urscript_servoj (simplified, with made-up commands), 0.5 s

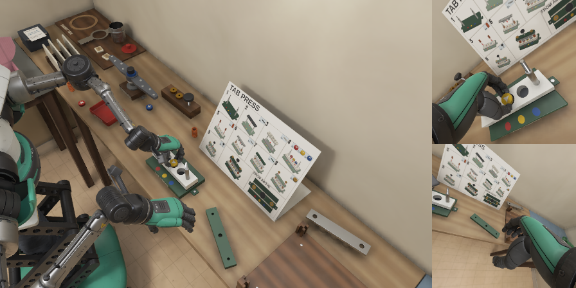R joints 130 95 -95 114 86 -81 21, 439 -417 257, 0 0 -100, 100 -1 0, 63, tips 15 8 124, 21 85 125, 4 86 125, -12 86 122, -28 88 109. L joints 103 3 -103 81 60 -83 100, 546 -86 65, 1 0 -100, -96 -29 0, 22, tips 15 -27 124, 24 -65 125, 6 -64 125, -10 -43 56, -22 -42 51. Torso joints 244. Base. Camera 377 -839 1064, 26 59 -77, 91 -41 0
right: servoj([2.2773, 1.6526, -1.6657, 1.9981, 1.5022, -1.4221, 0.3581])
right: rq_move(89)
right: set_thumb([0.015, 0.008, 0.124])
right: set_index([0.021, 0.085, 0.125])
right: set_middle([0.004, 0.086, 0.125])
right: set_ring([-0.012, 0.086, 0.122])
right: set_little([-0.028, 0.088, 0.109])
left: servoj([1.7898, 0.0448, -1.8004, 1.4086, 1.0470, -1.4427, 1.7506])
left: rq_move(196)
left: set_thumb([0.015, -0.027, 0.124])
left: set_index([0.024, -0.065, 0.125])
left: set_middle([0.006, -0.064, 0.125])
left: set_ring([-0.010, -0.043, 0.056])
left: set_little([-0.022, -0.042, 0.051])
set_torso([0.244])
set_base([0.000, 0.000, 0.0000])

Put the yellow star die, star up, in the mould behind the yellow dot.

right: servoj([2.2767, 1.6500, -1.6664, 1.9949, 1.5022, -1.4212, 0.3578])
right: set_little([-0.027, 0.088, 0.109])
left: servoj([1.7851, 0.0452, -1.7996, 1.4037, 1.0443, -1.4414, 1.7469])
left: rq_move(236)
left: set_thumb([0.016, -0.041, 0.121])
left: set_index([0.023, -0.057, 0.123])
left: set_middle([0.006, -0.059, 0.123])
set_base([0.000, 0.000, -0.0001])
